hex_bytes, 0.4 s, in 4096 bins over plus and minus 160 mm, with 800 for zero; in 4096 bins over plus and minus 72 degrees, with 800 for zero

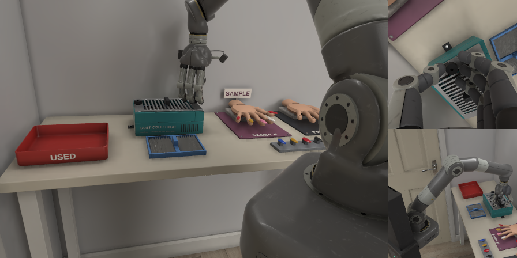R 16 237 906, 0 100 -1, -35 -1 -94, 27, tips 0 -26 176, 30 18 176, 0 25 178, -30 18 176. Base. Camera 347, 2 37 93, 100 -6 0

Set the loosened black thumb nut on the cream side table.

7FD8077F97F87F5D2DC6F8007E880080084280C80080080080084680E800800800
